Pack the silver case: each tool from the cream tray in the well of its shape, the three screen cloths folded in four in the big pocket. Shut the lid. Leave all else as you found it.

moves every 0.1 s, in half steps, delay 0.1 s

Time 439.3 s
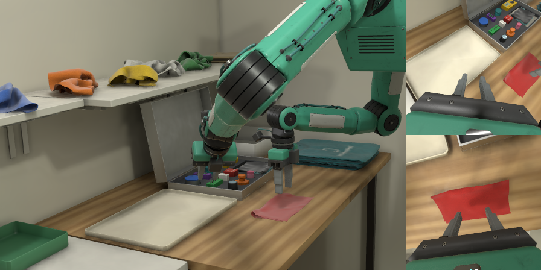C512 R549635654500600500553500585058e634591692 L495613619483576562598508517030e515535501

R502508501
R501520503500498500500
R499530502500494500500
R499536502
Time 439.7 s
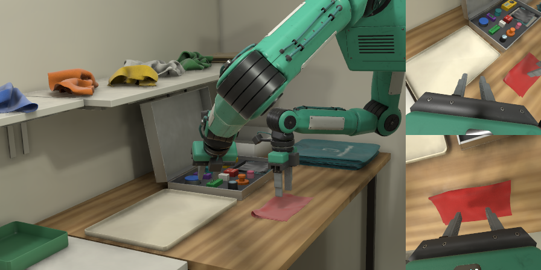C512 R549638654500600500552500585058e634591692 L495613619483576562598508517030e515535501

R502536501500496500500
R502530501
R502522501499498502500
R502512501
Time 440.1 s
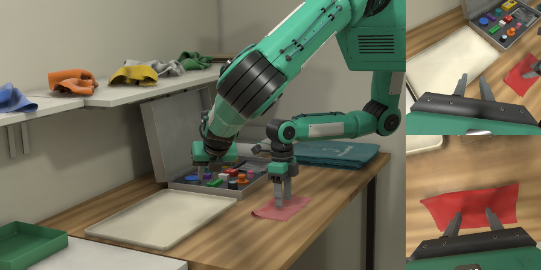C512 R549646654500600500549500587058e634591692 L495613619483576562598508517030e515535501

hold
R502500501
R502500501
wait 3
R502502501
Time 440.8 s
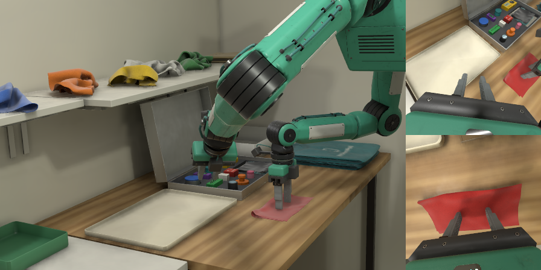C512 R549646654500600500549500587058e634591692 L495613619483576562598508517030e515535501

R502504501
R502504501
R502504501
R502506501
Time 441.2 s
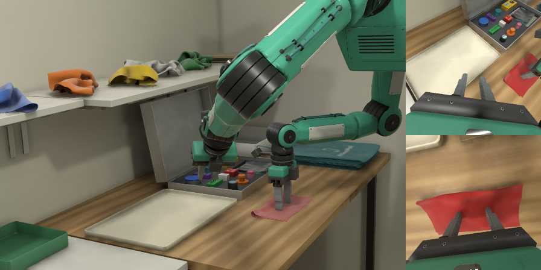C512 R549647654500600500549500587058e634591692 L495613619483576562598508517030e515535501

R502506501500500500492
hold
hold
hold
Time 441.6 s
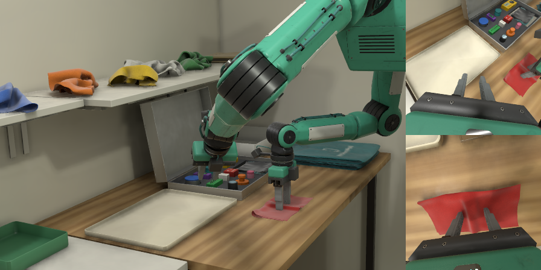C512 R549647654500600500549500587050e634591692 L495613619483576562598508517030e515535501

R504504501500500500492
hold
R503504499500500500492
hold
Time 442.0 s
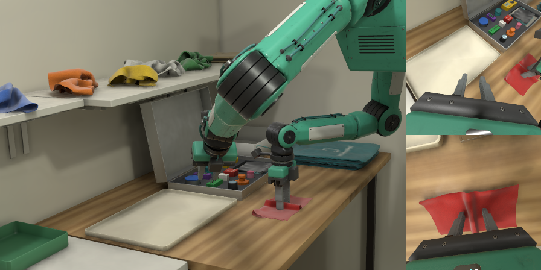C512 R549647654500600501549499587034e634591692 L495613619483576562598508517030e515535501

R504504501498500499493
hold
R504504501500500500493
hold
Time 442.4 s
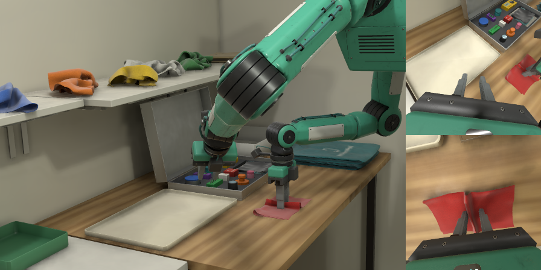C512 R549647654500600500549500587021e634591692 L495613619483576562598508517030e515535501

R504506499500500500493
hold
R504504501500500500493
R504504501500500500493
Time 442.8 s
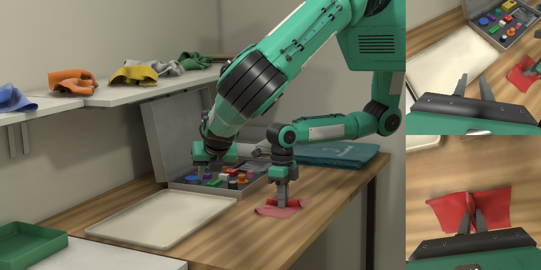C512 R549647654500600500549500587005e634591692 L495613619483576562598508517030e515535501

R504506501498500499495
hold
R504504501500500500500
hold
hold
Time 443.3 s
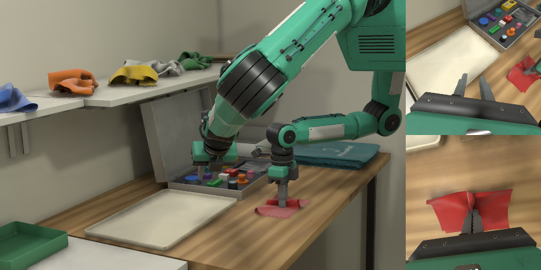C512 R549647654500600500549500587002e634591692 L495613619483576562598508517030e515535501

hold
R502500501
R504498501
R504490501
R504480499
R503472499
R502470501
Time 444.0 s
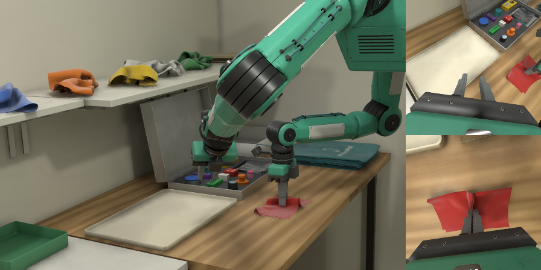C512 R549645654500600500549500587002e634591692 L495613620483576562598508517030e515535501

R501470503
R502474501 L502498501
R502482501
R502490501
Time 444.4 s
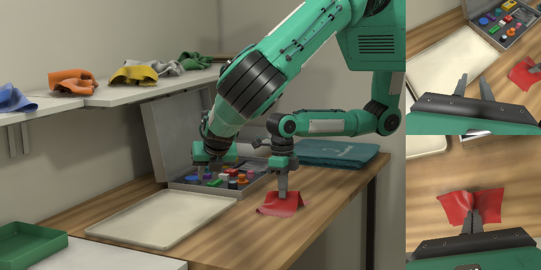C512 R549639654500600500549500587002e634591693 L495613619483576562598508517030e515535501

hold
hold
hold
R503496499
R503490499
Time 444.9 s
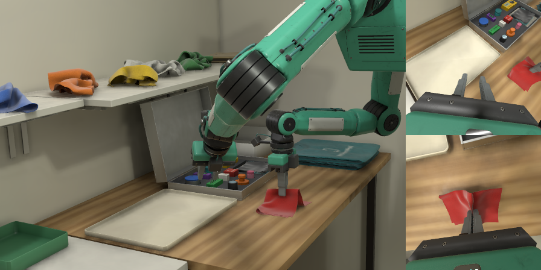C512 R549638654500600500549500587002e633591693 L495613619483576562598508517030e515535501

R502480501
R502472501
R504464501
R502460501
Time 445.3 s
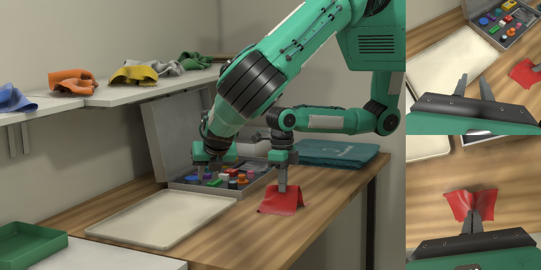C512 R549635654500600500549500587002e633591693 L495613619483576562598508517030e515535501

R502458501
R502460501
R502462501
R502466501
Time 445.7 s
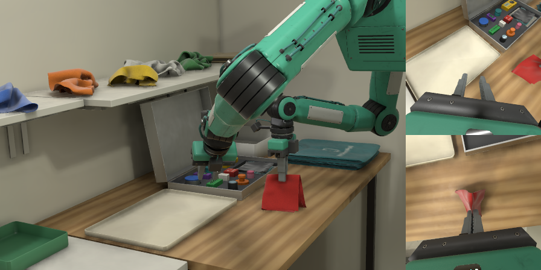C512 R549625654500600500549500587002e631590692 L495613619483576562598508517030e515535501

R502478501
R503488503
hold
R502498501
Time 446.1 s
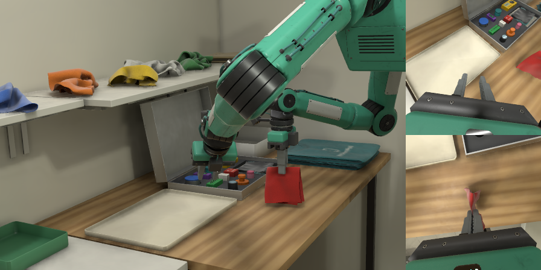C512 R549621654500600500549500587002e630590692 L495613619483576562598508517030e515535501

hold
hold
hold
hold
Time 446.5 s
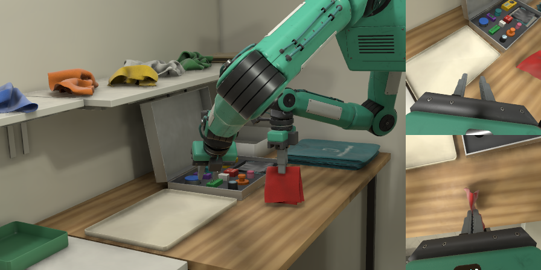C512 R549621654500600500549500587002e630590692 L495613619483576562598508517030e515535501

hold
hold
hold
hold
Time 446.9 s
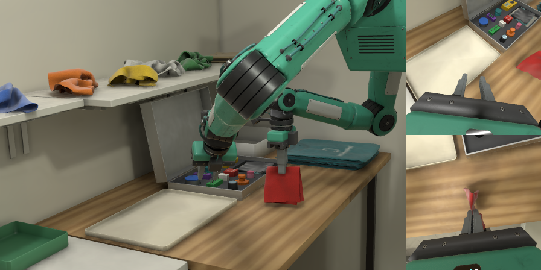C512 R549621654500600500549500587002e630590692 L495613619483576562598508517030e515535501

hold
hold
hold
hold
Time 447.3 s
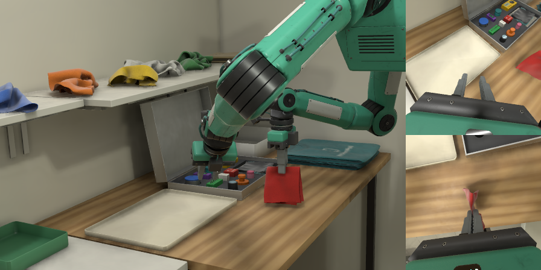C512 R549621654500600500549500587002e630590692 L495613619483576562598508517030e515535501

hold
R504498506499502502500
R506498513499506502500
R510496527499512504500
R514492539498520506500e527498518
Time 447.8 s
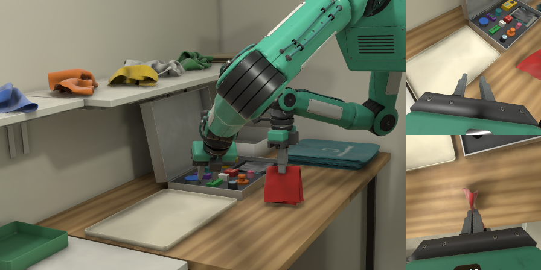C512 R549621655499600500551500586002e631590693 L495613619483576562598508517030e515535501

R516492550497524508500
R517492555499526510500
R517490559499528510500
R517490559499530510500
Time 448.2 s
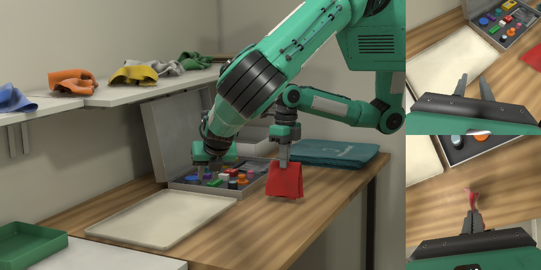C512 R552620665494600499564505576002e640590697 L495613620483576562598508517030e515535501

R516492557499530510500
R518492557497528509500
R517490559497528508500
R517490559499528508500
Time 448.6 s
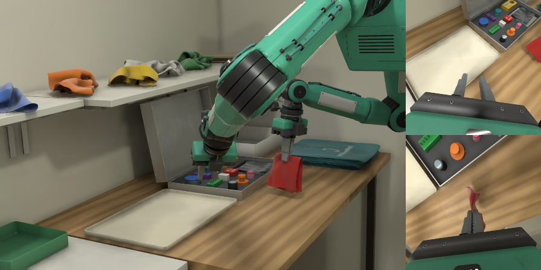C512 R555618677486599499579512561002e650589699 L495613619483576562598508517030e515535501

R517490559499528510500
R517492559499528510500
R517490559499528510500e537490509
R518490557497528509500
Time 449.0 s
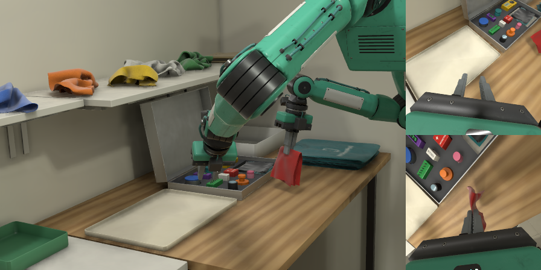C512 R558616690480598501589518543002e659587700 L495613619483576562598508517030e515535501

R518492557497528509500
R517492559499528508500
R517490559499528508500
R515490558499528510500
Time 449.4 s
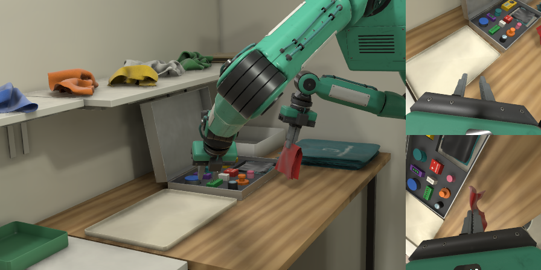C512 R561614703473596503594525523002e666585701 L495613620483576562598508517030e515535501

R510492556497530509500
R502494554497530508500
R495496551497528508500
R490496545498526506500
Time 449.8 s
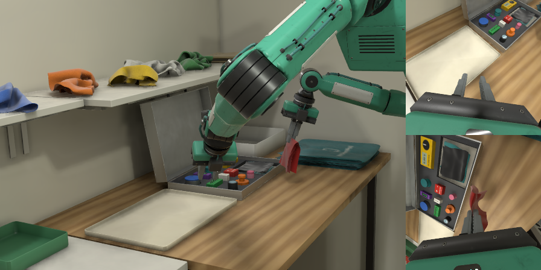C512 R563612715468595507595532502002e670585699 L495613620483576562598508517030e515535501

R493496527499518504500
hold
hold
hold
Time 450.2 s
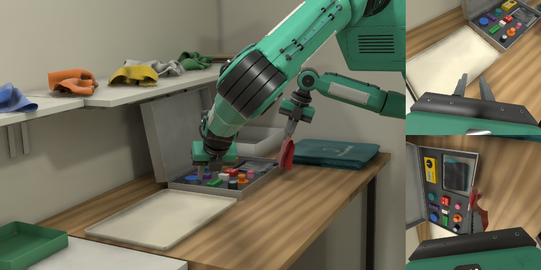C512 R561612721467594510593534489002e668586697 L495613620483576562598508517030e515535501

hold
hold
R497498520499512504500 L502498501
R490498539498524506500e484506498
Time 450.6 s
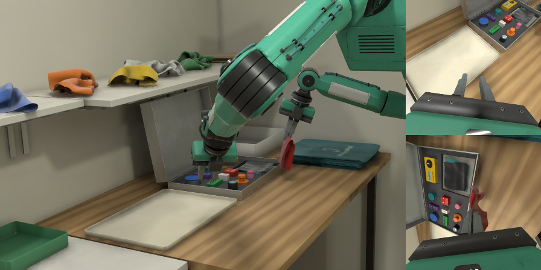C512 R561612721467594510593534489002e668586697 L495613620483576562598508517030e515535501

R487496548497528508500
R487496548497528508500
R490496547498528506500
R488496547498528506500
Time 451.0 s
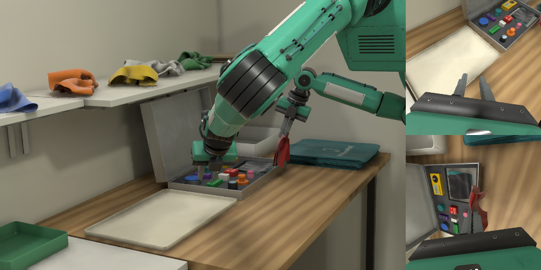C512 R558612732465592515587539469002e662588695 L495613620483576562598508517030e515535501

R480496544500522506500
R473500539500514506500
R468500535502506507500
R465500534502502505500
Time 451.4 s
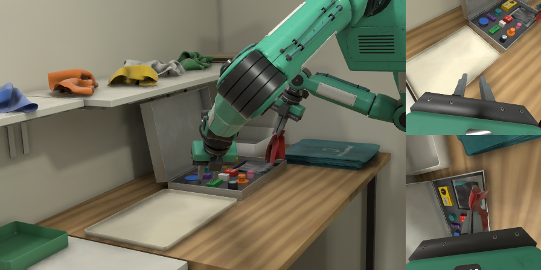C512 R554611740464591520580541457002e657589695 L495613620483576562598508517030e515535501

R463500532502500505500
R461500531504500506500e469498521
R462502529504500508500e472498520
R463502527504500508500e471498515
